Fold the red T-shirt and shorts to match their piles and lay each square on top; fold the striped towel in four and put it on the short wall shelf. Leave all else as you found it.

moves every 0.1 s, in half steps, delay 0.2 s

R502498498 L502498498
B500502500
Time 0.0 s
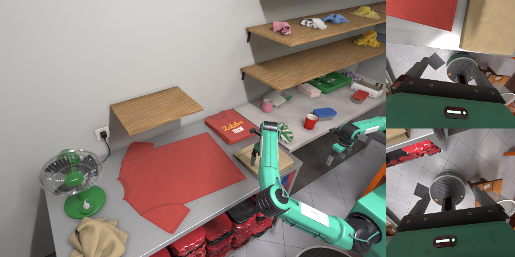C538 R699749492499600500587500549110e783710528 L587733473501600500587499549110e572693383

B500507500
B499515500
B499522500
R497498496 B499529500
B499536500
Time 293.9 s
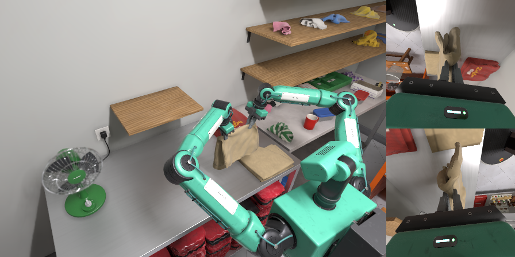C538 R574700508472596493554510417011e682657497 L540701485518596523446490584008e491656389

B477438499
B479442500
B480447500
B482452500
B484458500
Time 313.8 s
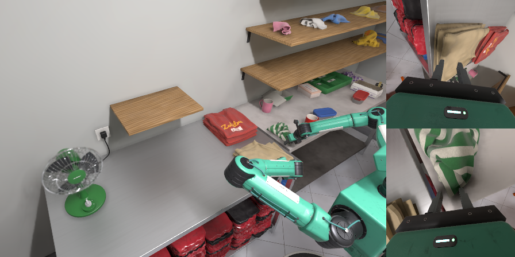C538 R662780568486588545596500529043e753694521 L611755483488571569460433563033e543678405

R502498498
R502498498500500500493
hold
hold
hold
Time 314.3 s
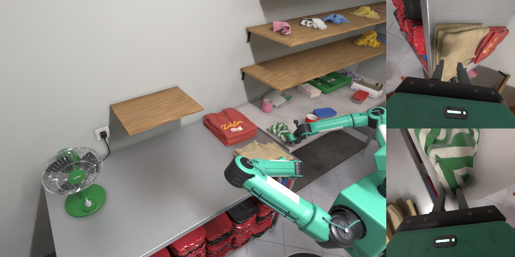C538 R662780568486588545596500529029e753694521 L611755483488571569460433563033e543678405

R500498498500500500493
hold
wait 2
R502498498500500500493
hold
hold
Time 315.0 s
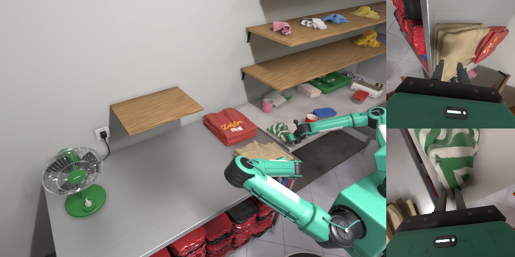C538 R662780568486588545596500529015e753694521 L611755483488571569460433563033e543678405

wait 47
R500498498500500500494
hold
hold
hold
R500498498502500502493
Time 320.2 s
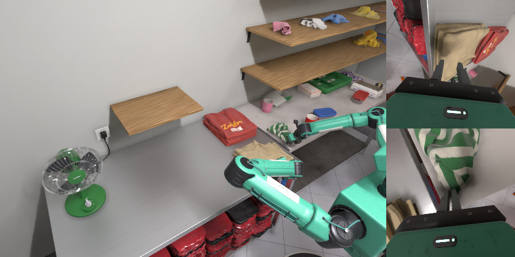C538 R662780568487588545596500529007e753694521 L611755483488571569460433563033e543678405

hold
R502498498500500500500
hold
hold
hold
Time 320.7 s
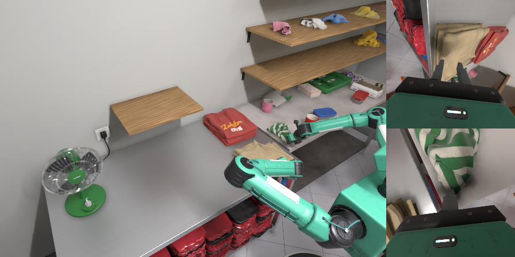C538 R662780568486588545596500529000e753695521 L611755483488571569460433563033e543678405

hold
hold
R502496498
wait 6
R503476504498502498500
R505454507496504499500
R504444510494504499500
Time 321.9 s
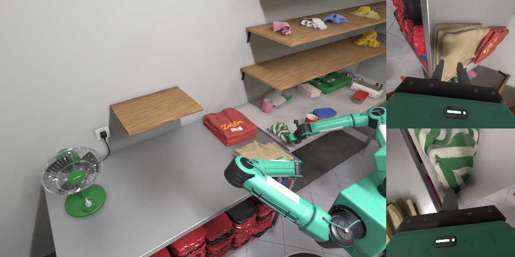C538 R663779568487589545596500529000e753694521 L611755483488571569460433563033e543678405

R506446509494504499500e497476494
R504442510496504499500
R504438510496504499500
R504430510494504499500
R506422511491506497500
